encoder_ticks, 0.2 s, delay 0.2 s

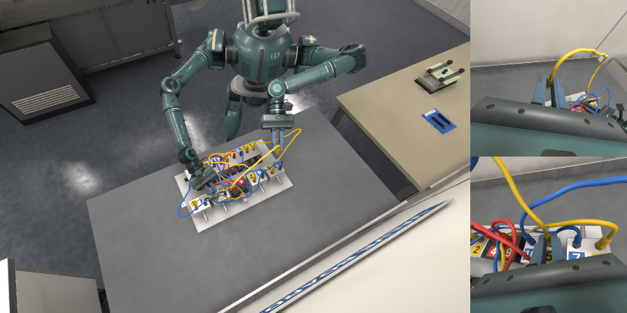R joints 91 32 -115 61 -27 22 -60, 700 -141 973, 56 61 -56, 74 -68 1, 11. L joints 129 21 -115 101 -120 71 95, 596 83 1226, 88 12 -47, 14 -99 0, 11. Torso joints 425. Base. Camera 1060 -34 1955, -50 -4 -87, -10 100 1
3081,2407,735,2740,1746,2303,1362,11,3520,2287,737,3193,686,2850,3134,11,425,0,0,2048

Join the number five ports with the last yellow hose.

3111,2440,713,2788,1739,2302,1381,23,3528,2106,783,3128,767,3004,3247,0,428,0,0,2048
